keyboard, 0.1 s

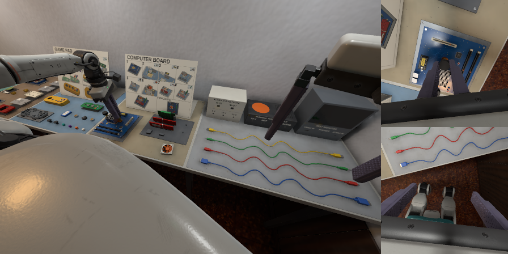R 220 198 129, 0 100 0, 79 0 -61, 128. L -378 428 497, 1 100 0, 16 0 -99, 23. Head 38 46. Camera 495, 0 73 69, 100 0 0

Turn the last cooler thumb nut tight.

L> e12 x23
